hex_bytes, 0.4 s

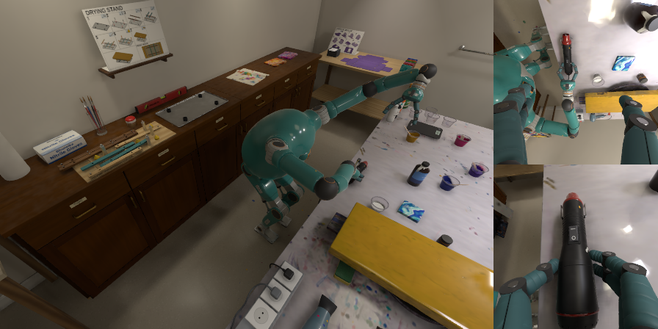R 629 972 985, 50 71 49, 69 1 -72, 42, tips 0 -31 145, 12 27 146, -12 29 146. L 799 638 1082, -37 86 -34, 67 -1 -74, 126, tips 0 75 145, 12 -74 147, -12 -74 147. Base. Camera 1007, 0 67 74, 100 0 0

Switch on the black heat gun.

8407FE7C2800800800CB080085E7D68007A97DF8007A97DE800800800800800800000800800800800800800800800800800800800
